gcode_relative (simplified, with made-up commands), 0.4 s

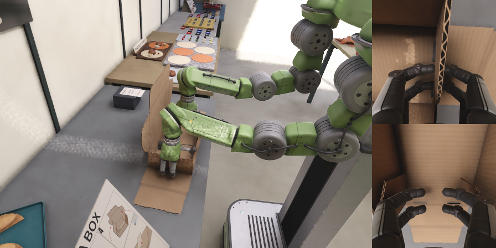R 515 -128 35, 0 0 -100, 100 -7 0, 30, tips 18 -23 131, 18 23 131, -18 23 130, -18 -23 131. L 548 111 1, 1 0 -100, 8 100 0, 0, tips 18 10 130, 18 -5 129, -18 -6 130, -18 9 129. Base. Camera 471 764 697, 4 -81 -58, -99 -9 7

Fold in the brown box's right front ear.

T1 G91 G1 X15.0 Y-15.9 Z52.0 A0.1 B0.1 C1.5 S30.6
